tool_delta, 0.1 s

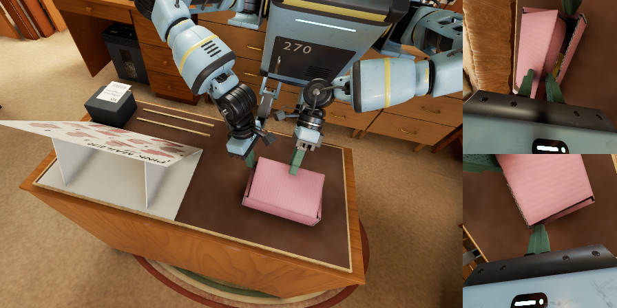R 96 544 366, 28 95 -15, -48 0 -88, 0. L 211 514 332, -18 80 -57, 23 60 77, 25. Base. Camera 625, 6 81 59, 100 -7 0

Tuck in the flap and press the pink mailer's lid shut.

R497500507500499500500 L499503507500499500499 B500500500
